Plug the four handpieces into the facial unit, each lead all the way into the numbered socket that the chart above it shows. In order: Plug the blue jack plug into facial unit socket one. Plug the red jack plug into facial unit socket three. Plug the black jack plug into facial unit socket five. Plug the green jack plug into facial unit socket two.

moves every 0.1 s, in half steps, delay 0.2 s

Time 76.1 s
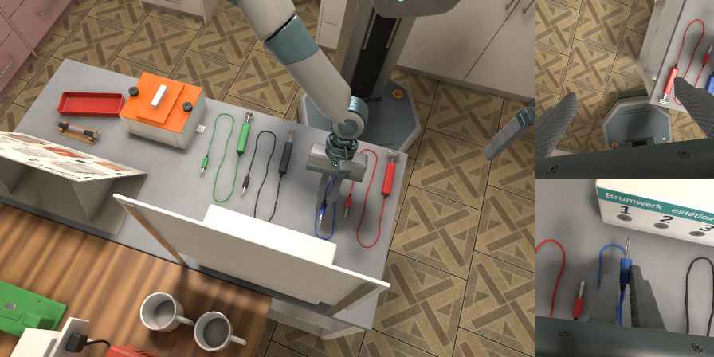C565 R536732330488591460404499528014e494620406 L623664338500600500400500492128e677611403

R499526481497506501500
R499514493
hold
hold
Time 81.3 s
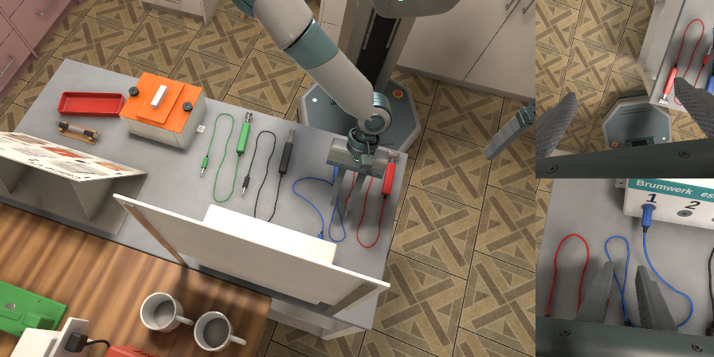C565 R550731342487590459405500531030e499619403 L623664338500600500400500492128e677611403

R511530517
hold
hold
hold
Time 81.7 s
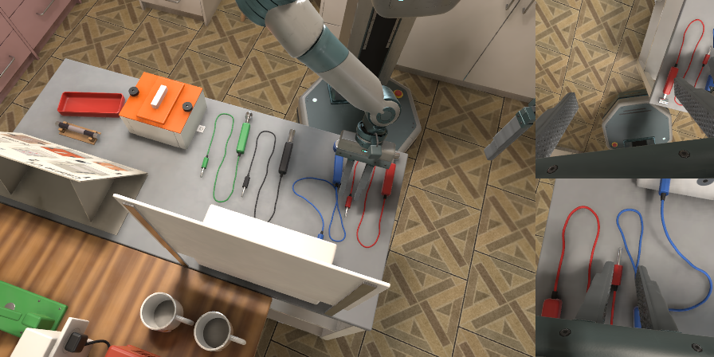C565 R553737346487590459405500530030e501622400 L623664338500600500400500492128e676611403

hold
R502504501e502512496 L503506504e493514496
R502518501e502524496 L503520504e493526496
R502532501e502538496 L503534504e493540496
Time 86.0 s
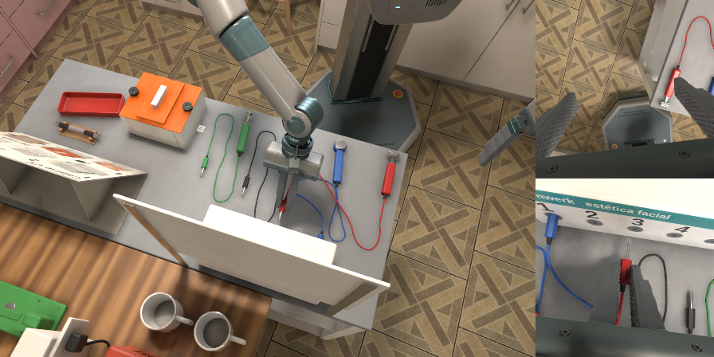C565 R508735336487591460405500532013e472634422 L623670338500600500400500492128e677617403

hold
hold
hold
hold
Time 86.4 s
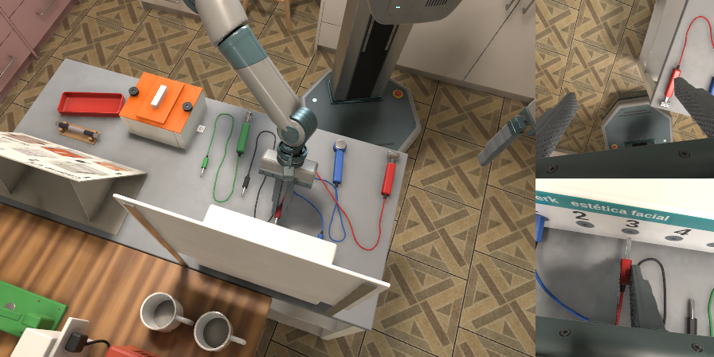C565 R507738335486591460405500532013e472635422 L623670338500600500400500492128e677617403

hold
hold
R504496502
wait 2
R500498496
R498498487501502498500
R495498479
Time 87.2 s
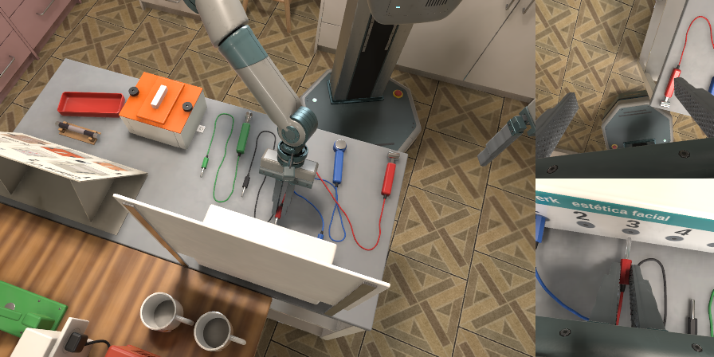C565 R507738334486591460405500532013e472635421 L623670338500600500400500492128e677617403

R493496476
R490496472
R489496469
R491498470
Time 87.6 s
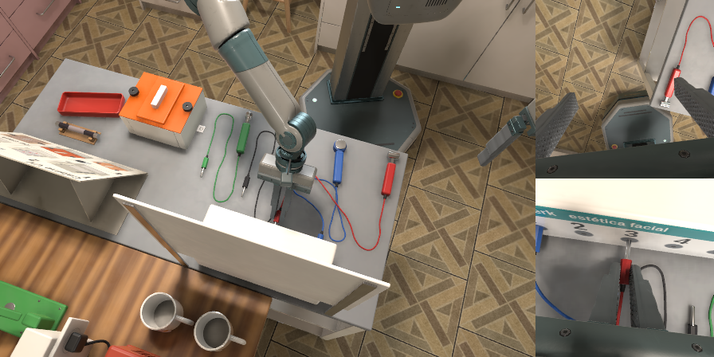C565 R506738330487591461406500533013e474635419 L623670338500600500400500492128e677617403

R492498468
R492496473
R492496473
hold
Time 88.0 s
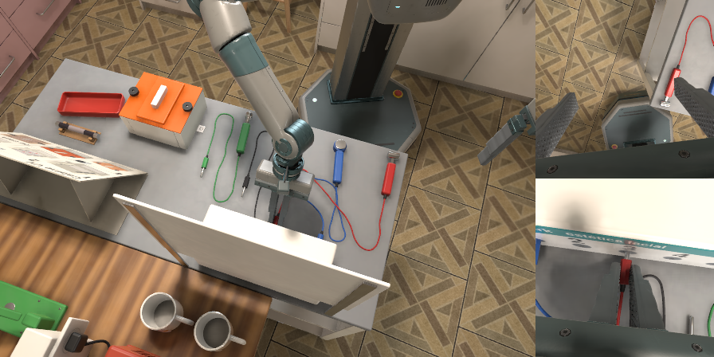C565 R505738327487592462405500533013e476635417 L623670339500600500400500492128e677617403

hold
R501496498
R503496506
hold
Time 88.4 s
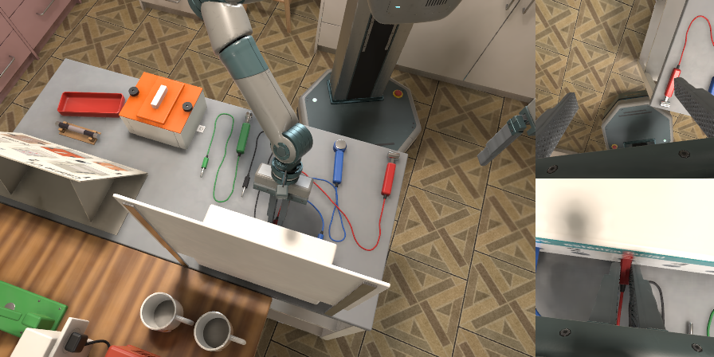C565 R504738325487592462405500533013e476636417 L623670339500600500400500492128e676617403

R505496507
R503496506499498502500
hold
hold
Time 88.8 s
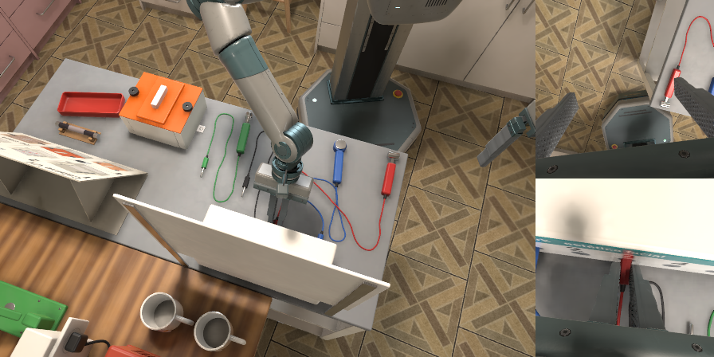C565 R504738325487591461405500533013e476635417 L623670338500600500400500492128e677617403

hold
R503496504500500500500
hold
hold
hold
R501496503
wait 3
R501496503500500500517
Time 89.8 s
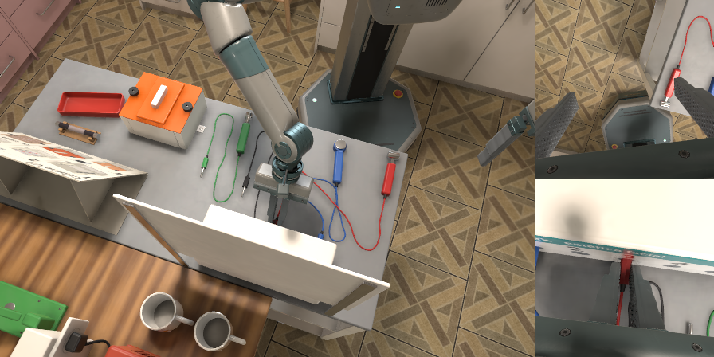C565 R504738325487591461405500532013e476635417 L623670338500600500400500492128e677617403

hold
hold
hold
R502494505
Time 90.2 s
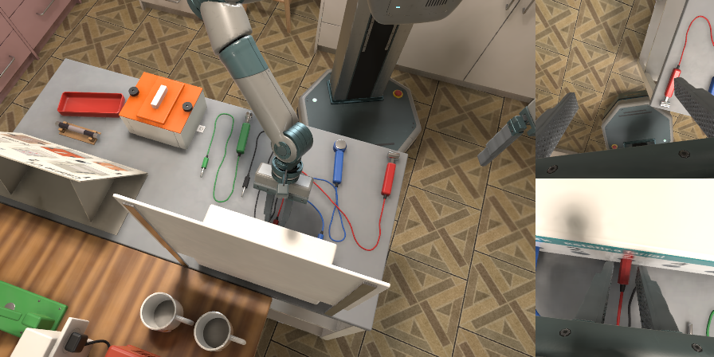C565 R504738326487591461405500532030e476635417 L623670338500600500400500492128e677617403

R504476518
R501458537
R488446561497498501500
R473448581498496499500
R454464594500494500500
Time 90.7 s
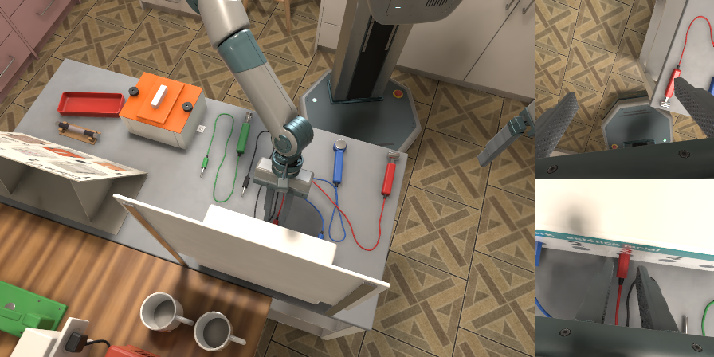C565 R503732332487591460405500532030e473633422 L623670338500600500400500492128e677617403

R444482597500494500500e424528600
R437494600502494501500e420548607
R438502599502494501500e424562609
R442514591502494501500
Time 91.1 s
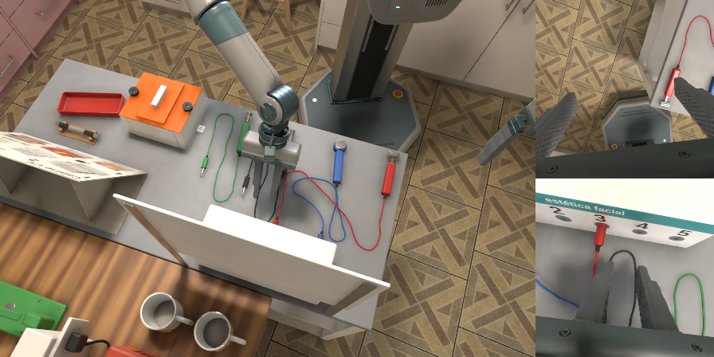C565 R495729346488591459404500529030e460636439 L623670338500600500400500492128e677617403

R450528580500494500500
R465538556500494500500
R481542535500494500500
R493528517
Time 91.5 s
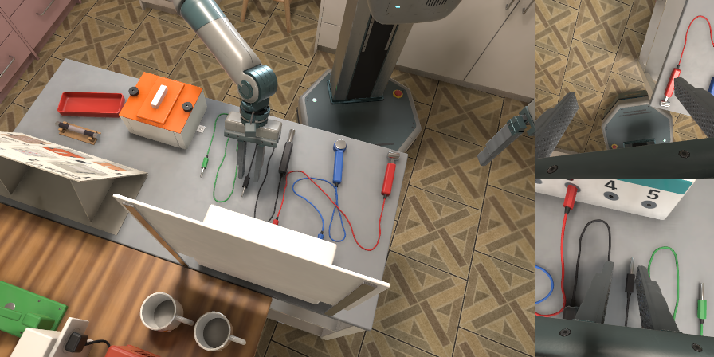C565 R486734360490591459403501525030e449648456 L623670339500600500400500492128e677617403

hold
hold
R501498503
hold
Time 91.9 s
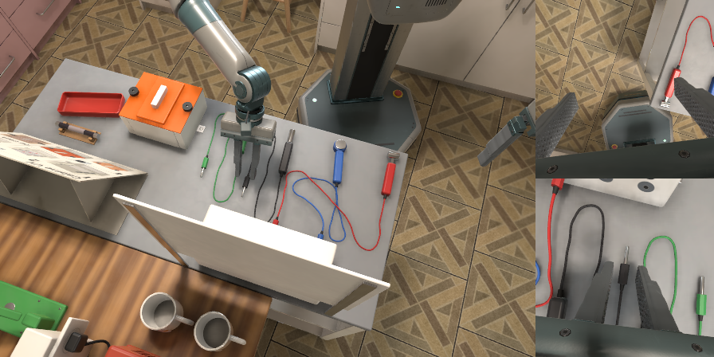C565 R485737361491591459403500523030e448652458 L623670338500600500400500492128e677617403

hold
R501510503
R501532503
R501550503
R501556503499502502500
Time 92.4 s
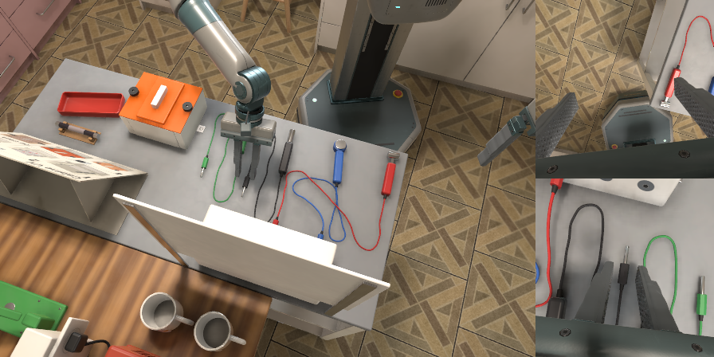C565 R485739361491591459403500523030e448652457 L623670338500600500400500492128e677617403

R501546503
R501530503
R501514503
R503506504
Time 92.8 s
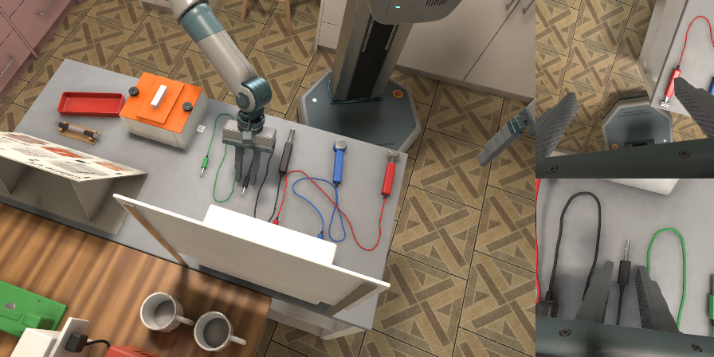C565 R485747361490591459403500524030e449651454 L623670338500600500400500492128e677617403

hold
hold
R502496501
R501496503500500500470
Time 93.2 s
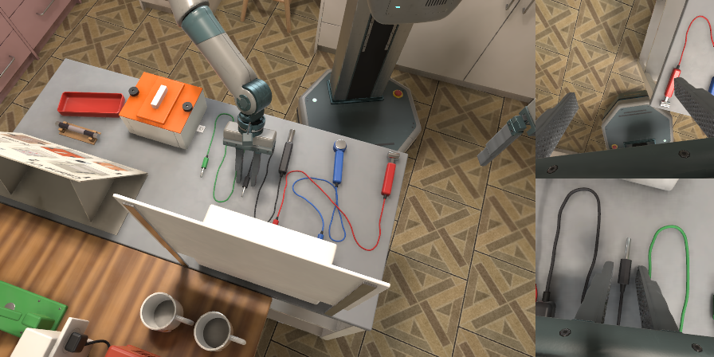C565 R485748361490591459403500524030e449652453 L623670338500600500400500492128e677617403

hold
hold
hold
hold
R502496501
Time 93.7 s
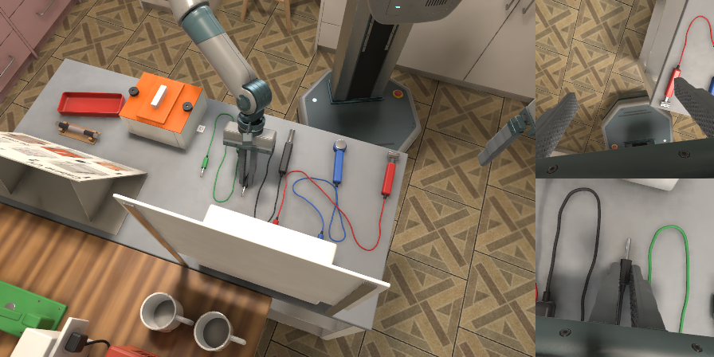C565 R485748361490591459403500524013e449652454 L623670338500600500400500492128e677617403

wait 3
R499478497
R497458489500502500500
R489444469500504500500
R482444449500506500500e522462464
R477456433500508500500e527460449
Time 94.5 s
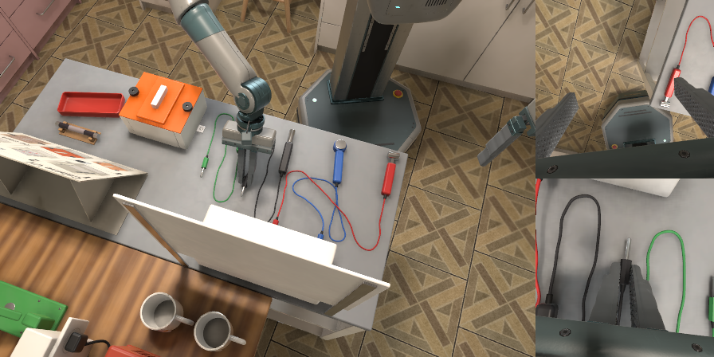C565 R484744359490591459403500525013e450650454 L623670338500600500400500492128e677617403

R476472430500508500500
R478486439499508502500
R483492455499508502500
R491496475
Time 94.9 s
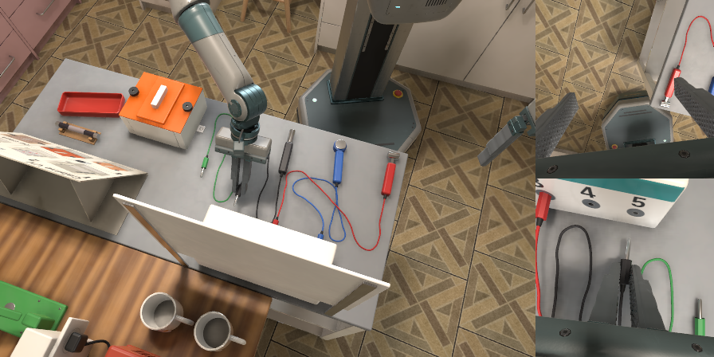C565 R480738348488591460404500529013e454643446 L623670338500600500400500492128e677617403

hold
hold
hold
hold
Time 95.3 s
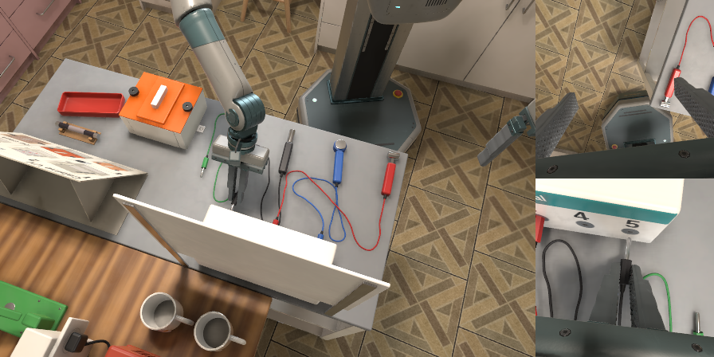C565 R479738344486591460405499532013e456642442 L623670338500600500400500492128e677617403

R500496496
R498496487
R495496479
R493498476
R490498472498500499500
R491496470
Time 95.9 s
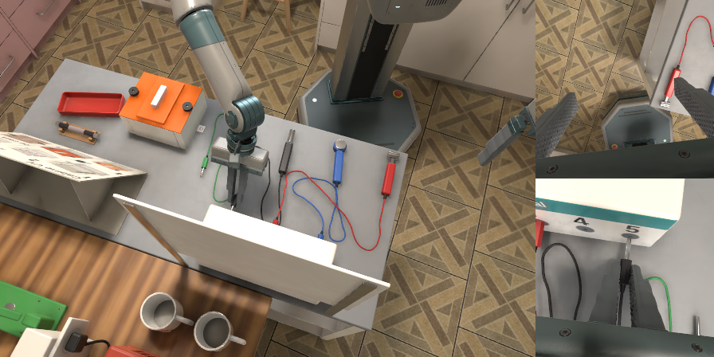C565 R478738342486591460405499532013e457641440 L623670338500600500400500492128e677617403

R491496470
R490496468
R492496473
R491496470
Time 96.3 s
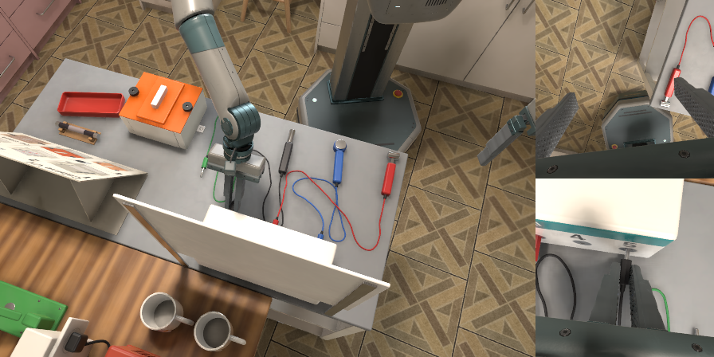C565 R477738338487591461405500532013e459640437 L623670339500600500400500492128e677617403

R493496478
hold
R499494497
R502494505
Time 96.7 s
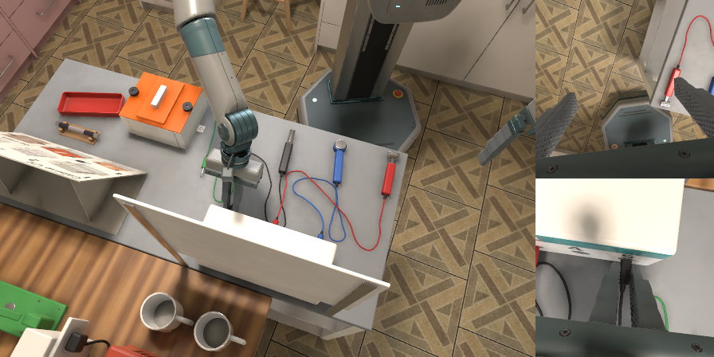C565 R476738335487591462405500532013e461640435 L623670339500600500400500492128e677617403

R503494506
R503494506497500501500
hold
hold
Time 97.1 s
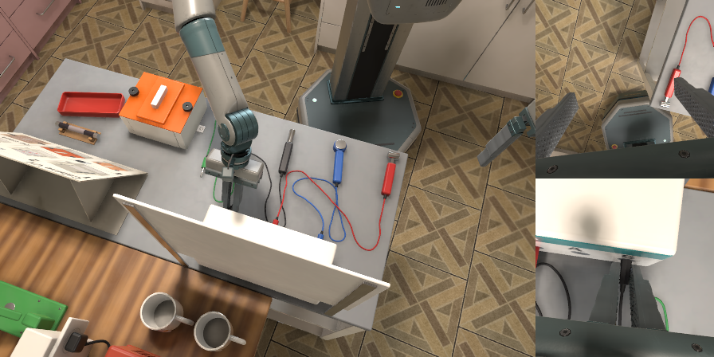C565 R476738335487591461405500532013e460640435 L623670338500600500400500492128e677617403

hold
hold
R503496504
hold
hold
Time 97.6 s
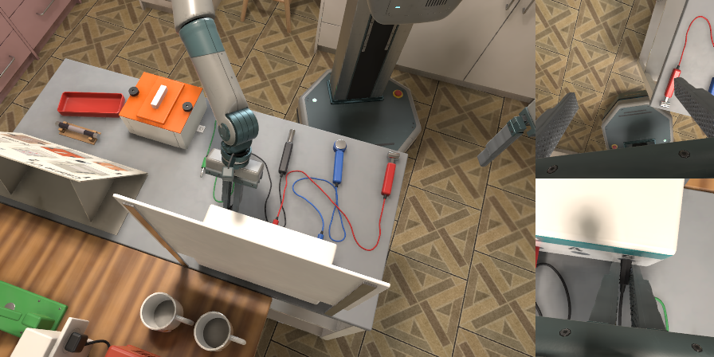C565 R476738335487591461405500532013e460640435 L623670338500600500400500492128e677617403

hold
R502496505500500500517
hold
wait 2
R501490507
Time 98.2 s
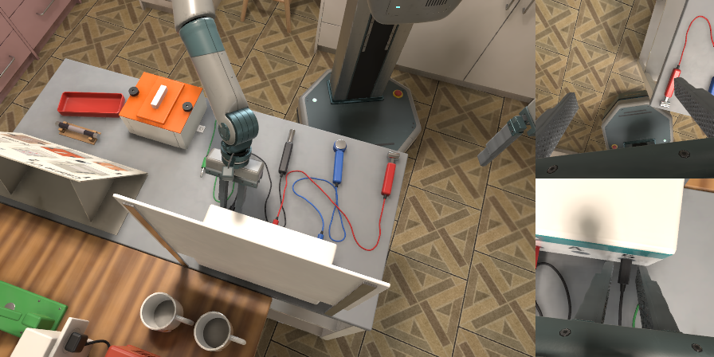C565 R476738335487591461405500532030e460640436 L623670338500600500400500492128e677617403

R502470522
R496450546499498502500
R480444576499496502500
R462452596500494500500
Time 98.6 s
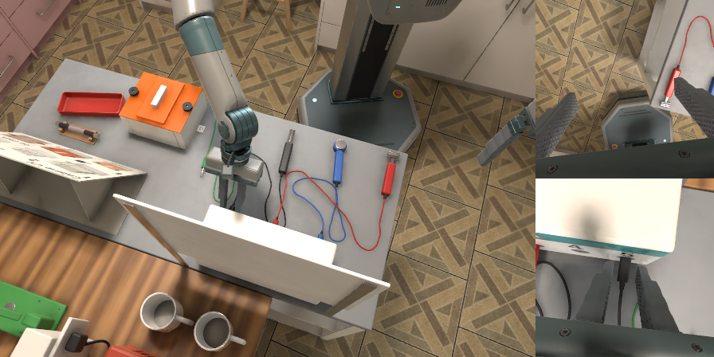C565 R476736337487591460405500532030e458639439 L623670338500600500400500492128e677617403

R447472608500492500500e432588631
R441486607500490500500e436636632
R444498600500490500500e451676621
R449500591500492500500e474692600
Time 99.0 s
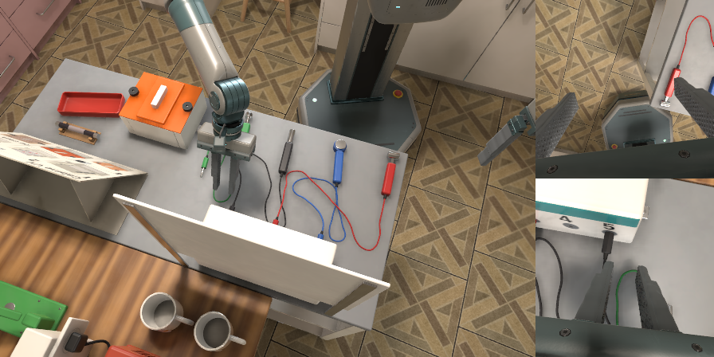C565 R469729352488591459404500528030e447652461 L623670339500600500400500492128e677617403

R451508587502492501500e493686589
R450518589502492501500e509668580
R455534580502492501500
R466544559502492501500
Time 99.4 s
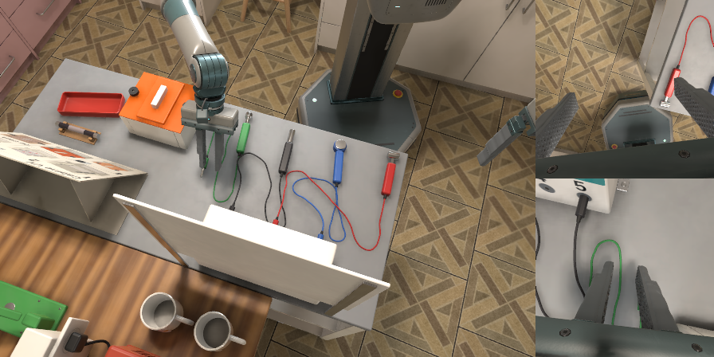C565 R460729367491590458403501523030e444685478 L623670338500600500400500492128e677617403

R479540534501494503500
R491526518501496503500
hold
hold
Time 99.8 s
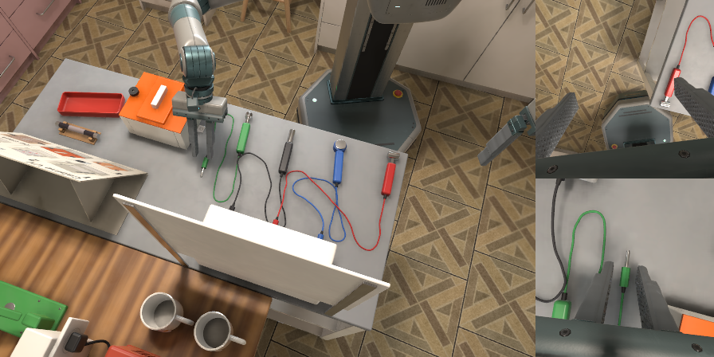C565 R455736376493590458402501518030e446697485 L623670338500600500400500492128e677617403

R501498503
hold
R502500501
R501518503
R503540504
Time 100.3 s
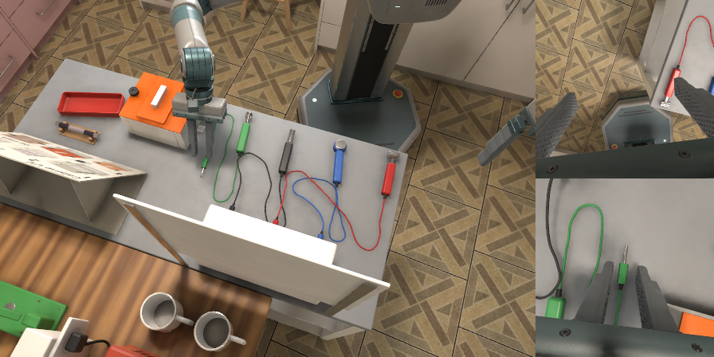C565 R455737376492591458402500518030e446698486 L623670338500600500400500492128e677617403

R503554504
R503554504500502500500
R501540503
R503524504
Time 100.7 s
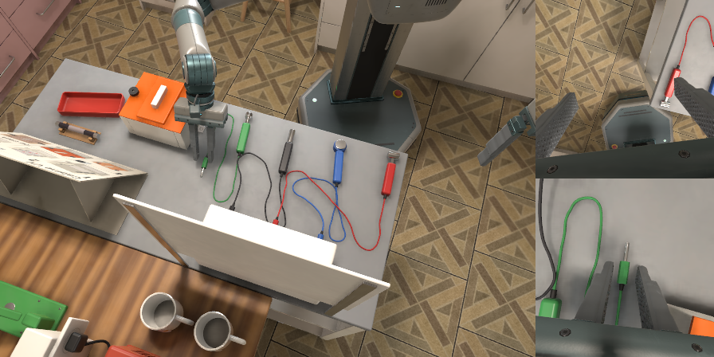C565 R455745376492591458402500518030e447700487 L623670338500600500400500492128e677617403

hold
hold
R501498503
R501498503500500500470
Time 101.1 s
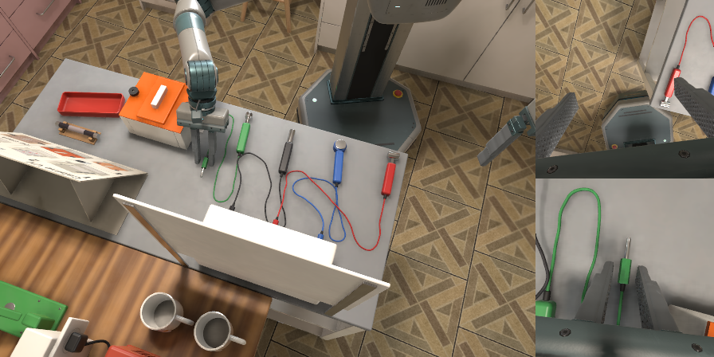C565 R455748376492591458402500519030e448701487 L623670338500600500400500492128e677617403

hold
hold
R502496501
hold
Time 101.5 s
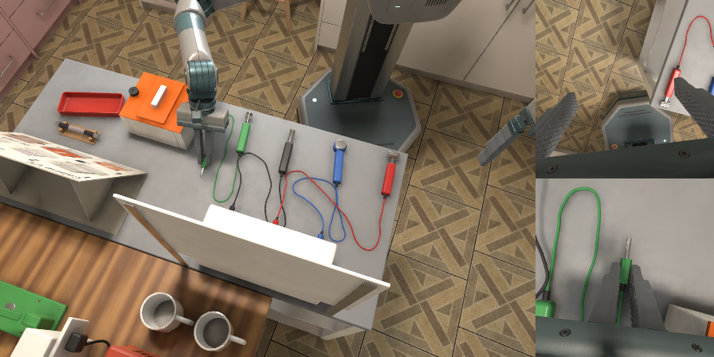C565 R455748376492591459402500519013e448701488 L623670338500600500400500492128e677617403

hold
R505470498
R512440495
R519402490
R528382486
R540374476500502500500
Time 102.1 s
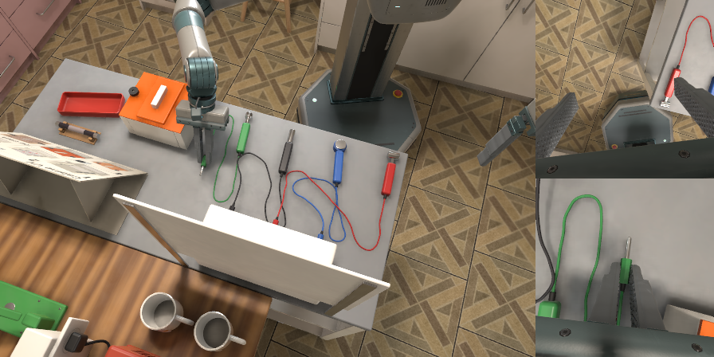C565 R457738375492590458402500519013e447698485 L623670338500600500400500492128e677617403

R557380469500504500500
R579400458
R598424448500504500500
R610452439500506500500
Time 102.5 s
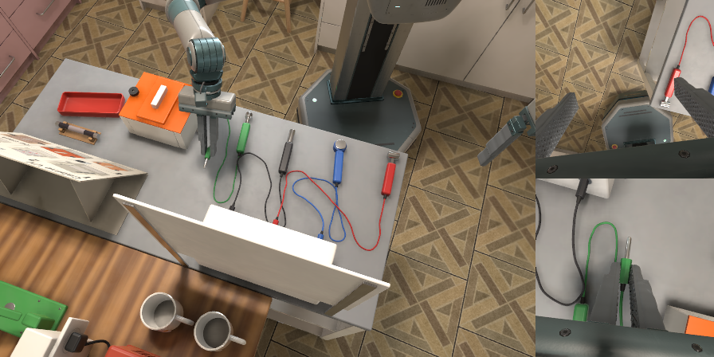C565 R464721370491591459402500521013e444681476 L623670338500600500400500492128e677617403

R618474436e533302400
R623490434499504497500e553326388
R626498434499504497500e568358377
R627500432499504497500e577384373
